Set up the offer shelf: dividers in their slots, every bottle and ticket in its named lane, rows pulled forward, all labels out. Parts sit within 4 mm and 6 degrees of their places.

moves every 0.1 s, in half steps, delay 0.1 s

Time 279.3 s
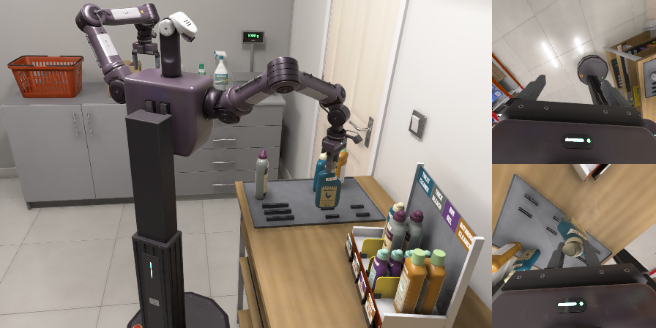C527 R587678586500600500436500424035e529578547 L385625727500600500593500463110e349559660

R520484458500536500500
R522484457500538498500
R522486457500538498500
R522484457500536500500
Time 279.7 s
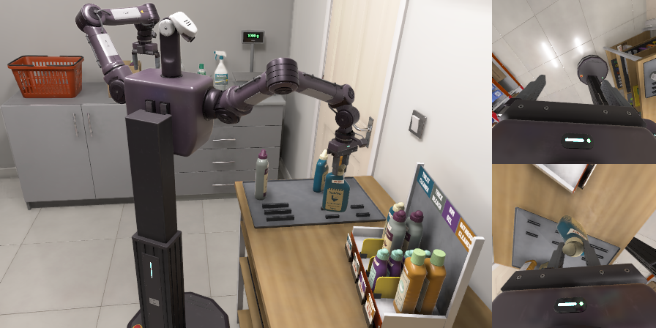C527 R592676577500600500416500445035e529579546 L385625727500600500593500463110e349559660

R522484457500536500500
R522486457500538498500
R522488457500538498500
R520488458500538500500
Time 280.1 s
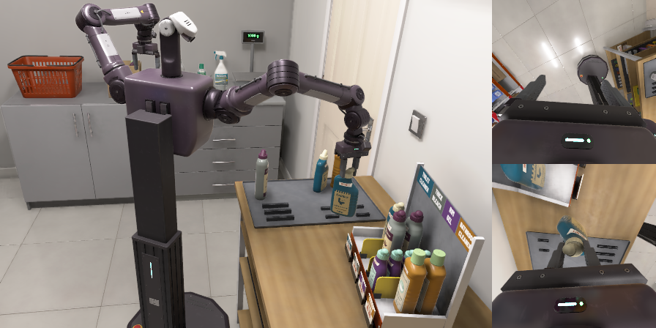C527 R598674568500600500404500471035e529580545 L385625727500600500593500463110e349559660

R520488458500536500500
R522490457500536498500
R522492457500538498500
R522494457500538500500
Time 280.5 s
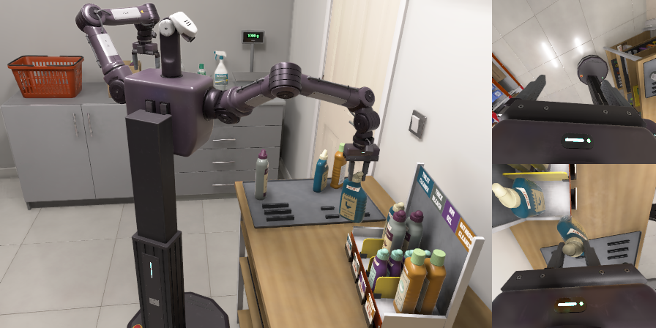C527 R604672559500600500400500499035e531582546 L385625727500600500593500463110e349559660

R520496458500536500500
R522496459500536498500
R522496459500538498500
R520496458500538500500
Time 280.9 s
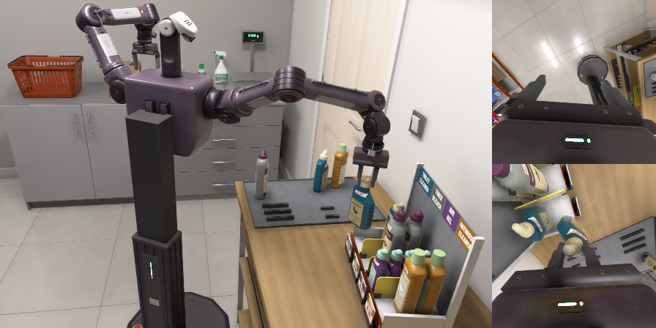C527 R609673550500600500404500528035e535585546 L385625727500600500593500463110e349559660

R522500461500536500500
R522504463500536498500e531510523
R519508470500534498500e528512521
R518510476498532500500e526522517
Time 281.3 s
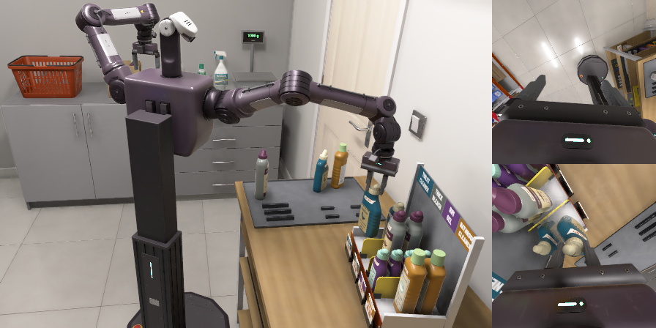C527 R615674542500600500416500554035e540588549 L385625727500600500593500463110e349559660

R512510485498524500500e524522514
R505506491500514498500e515514506
Re506506503
hold
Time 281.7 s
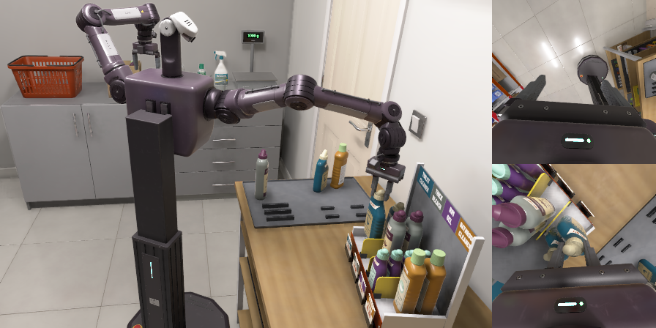C527 R618678539500600500425500566035e544592551 L385625727500600500593500463110e349559660

R494492499500500500500
hold
hold
hold
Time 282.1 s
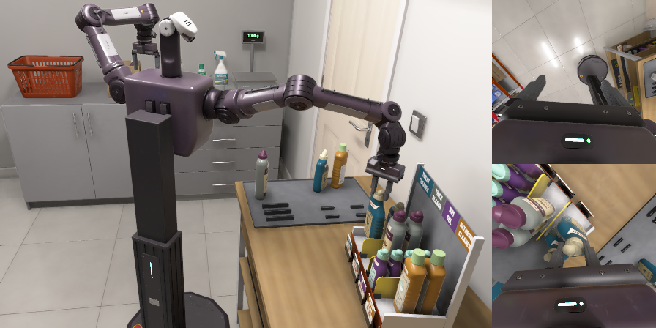C527 R618677539500600500425500566035e544592552 L385625727500600500593500463110e349559660

hold
R494494499
hold
hold
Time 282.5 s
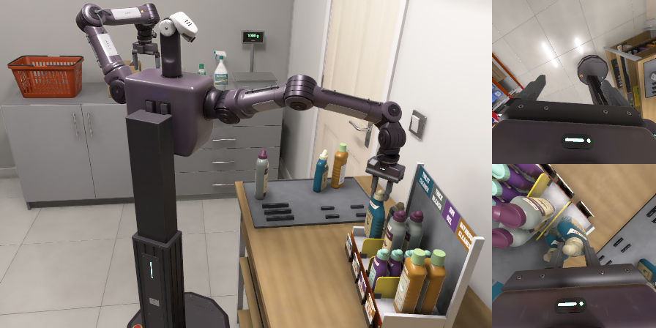C527 R618677539500600500425500566035e544592551 L385625727500600500593500463110e349559660

hold
hold
R498498498502504502500
R500502496502508502500
R508510495502510502500
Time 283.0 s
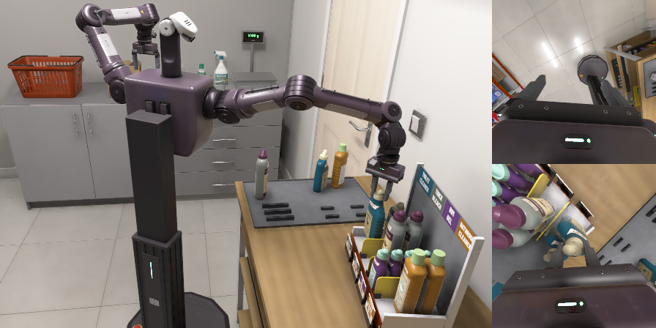C527 R618677539499600500426499567035e544593552 L385625727500600500593500463110e349559660

R515518492502510500500
R517524494500508500500
R516522496
R510520499
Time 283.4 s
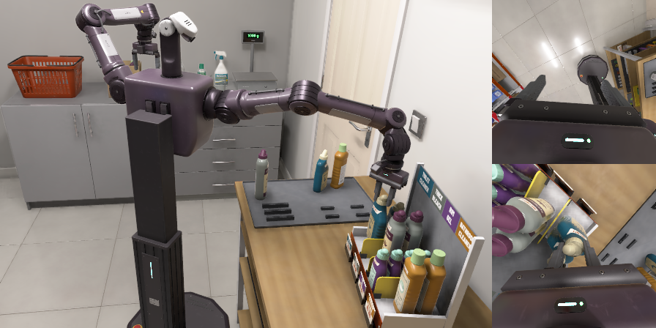C527 R622682538499600502431498572035e549598555 L385625727500600500593500463110e349559660

R502516500
R498512500
R496508498
R494502499
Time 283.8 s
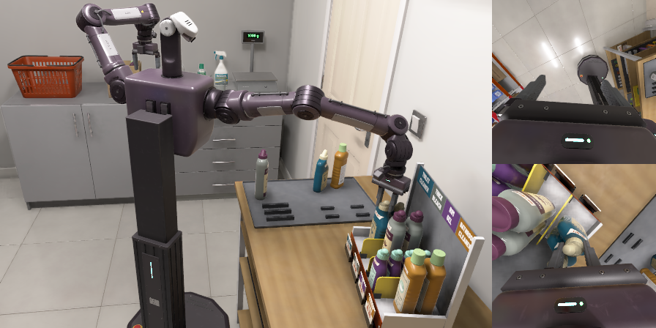C527 R624687538499600501431498572035e551602557 L385625727500600500593500463110e349559660

hold
hold
hold
R496502498500500502515
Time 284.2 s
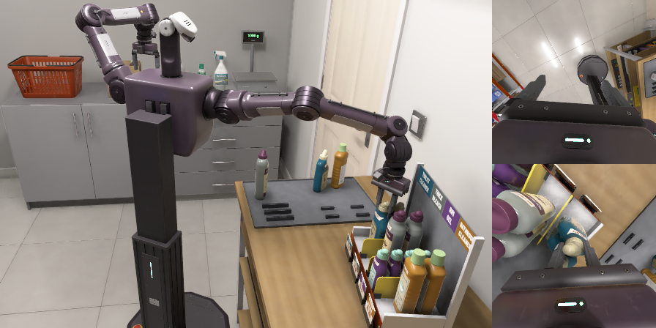C527 R624688538499600501431498572035e551603557 L385625727500600500593500463110e349559660

hold
R494502501
hold
hold
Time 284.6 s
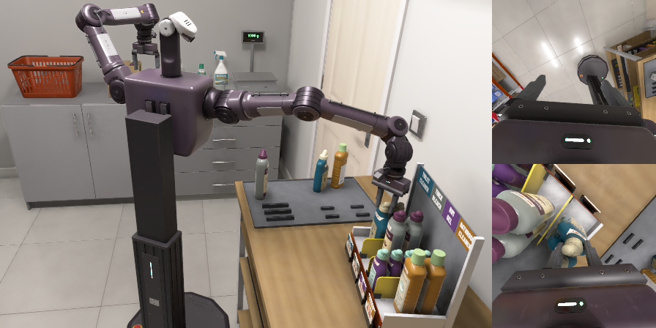C527 R624688538498600502431497573047e552603558 L385625727500600500593500463110e349559660

hold
R496490498
R496476498
R496460498
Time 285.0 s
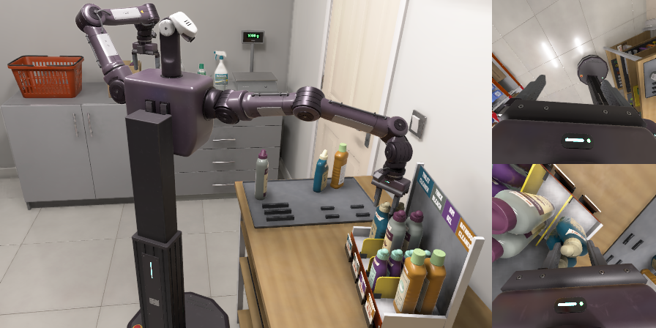C527 R624688538498600501431498572050e552603558 L385625727500600500593500463110e349559660

R496448498
R496446502
R495452509500498498500
R495466525500494498500e486462502
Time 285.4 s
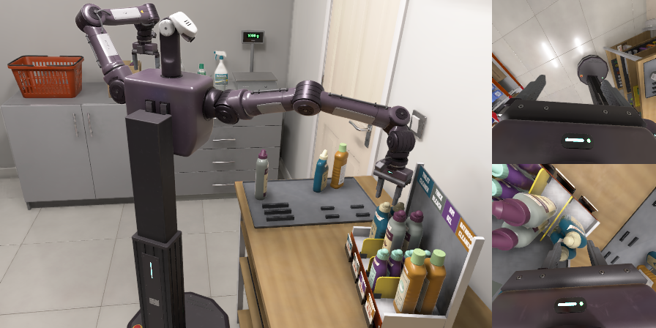C527 R624678538498600501431498573050e552598560 L385625727500600500593500463110e349559660

R493482547500490498500e486464500
R490496574500486500500e488478497
R490502596500484500500e492484501
R491502606500482500500e497488506
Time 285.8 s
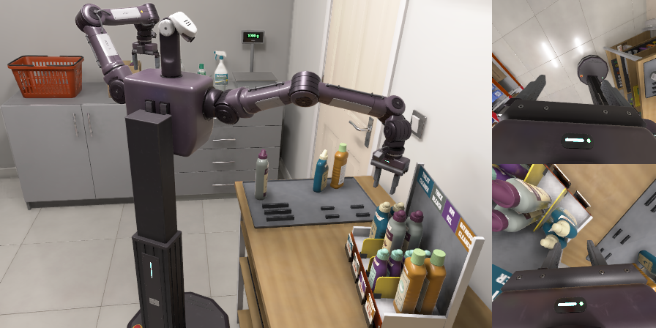C527 R623674548499600501426499567050e548591559 L384625727500600500593500463110e349559660

R491502608500480500500e501490514
R489502608500480500500
R489502606502480498500e511492525
R489504606502480500500e512492533
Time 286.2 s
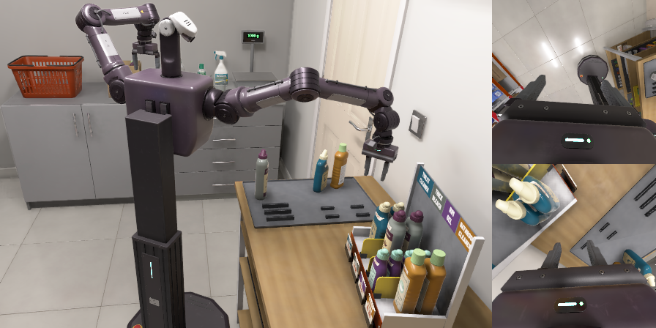C527 R622675572499600500417499556050e549589562 L385625727500600500593500463110e349559660

R491502606502480500500e516496540
R491504608500480500500
R489504608500480500500
R489504608502480500500
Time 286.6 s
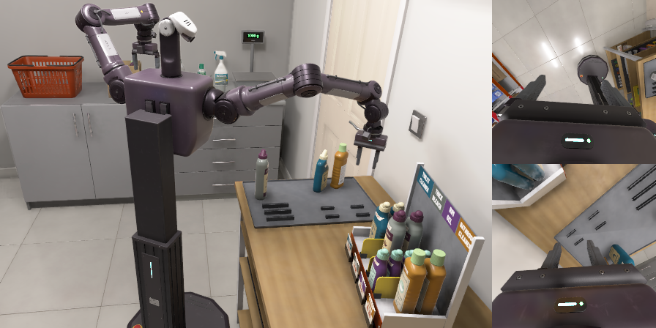C527 R620676596499600500409499542050e552588570 L385625727500600500593500463110e349559660

R491502606502480498500
R491500606502482498500
R491500606502482500500
R489502606500480500500
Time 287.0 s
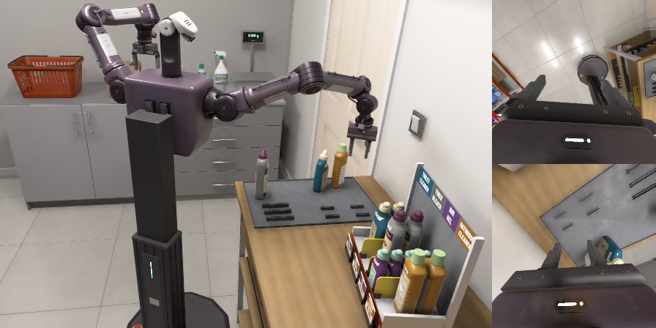C527 R619677620500600500404500528050e555588582 L385625727500600500593500463110e349559660

R489502608500480500500
R491502608502480500500
R491502606502480498500
R491502602500480498500
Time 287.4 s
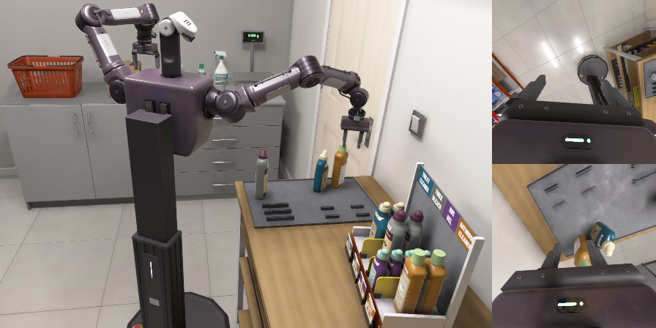C527 R618678645499600500401499514050e556588602 L385625727500600500593500463110e349559660

R490502592500482500500
R490500572502486500500
R493498547502492500500
R496498523502496500500
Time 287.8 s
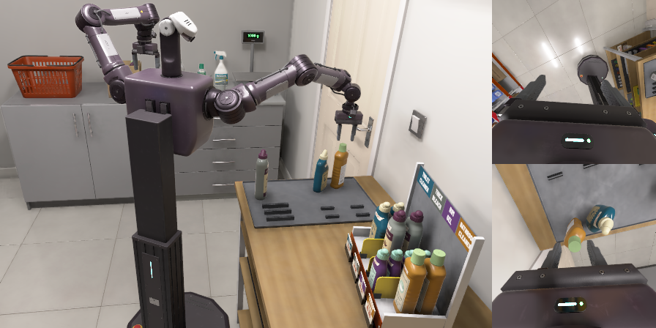C527 R616679665500600499400500500050e553591619 L385625728500600500593500463110e348559660

R497498506
hold
hold
hold
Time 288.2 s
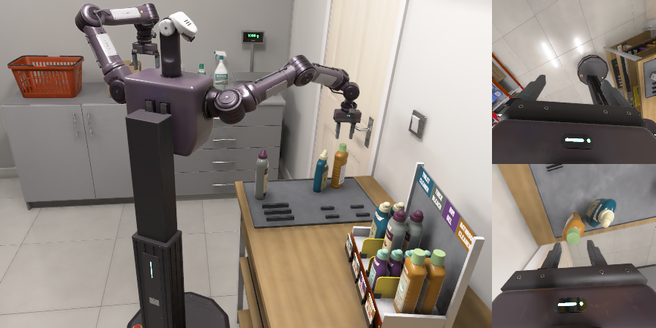C527 R616679669500600500400500498050e552593622 L384625727500600500593500463110e348559660

hold
R498508496
R500520496500498498500
R498534496
